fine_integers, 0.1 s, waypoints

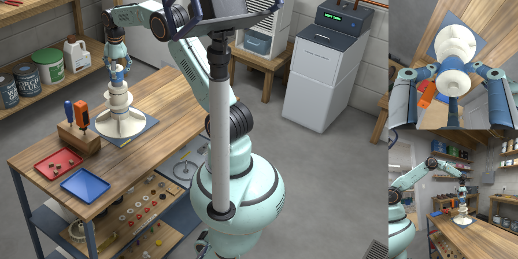R 566 -252 1051, 5 -2 -100, -98 17 -5, 51, tips 0 -34 146, 29 17 146, -28 16 146. Base. Camera -331 1098 2045, 29 -72 -63, -92 -40 3
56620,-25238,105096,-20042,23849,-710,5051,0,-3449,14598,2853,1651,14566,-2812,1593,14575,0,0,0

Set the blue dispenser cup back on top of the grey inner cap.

56719,-25273,104794,-20180,24016,-114,3639,0,-1973,14133,1021,637,13808,-966,536,13868,23,-33,0
